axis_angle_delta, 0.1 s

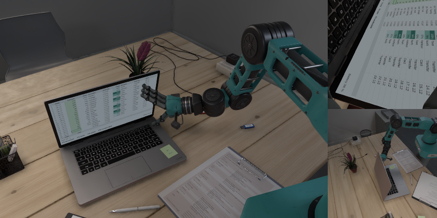R 569 286 100, 36 91 -21, -11 26 96, 106, tips 0 -82 109, 19 93 101, 0 93 101, -19 95 99. Camera -127 442 676, 74 -23 -63, -29 -96 1

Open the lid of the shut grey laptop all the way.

position: 1.2 0.5 -1.3; rotation: 0.05 0.74 -0.67 9.7; thumb: 0.0 -2.0 -2.4; index: 0.0 0.0 0.0; middle: 0.0 0.0 0.0; ring: 0.0 -0.1 0.2
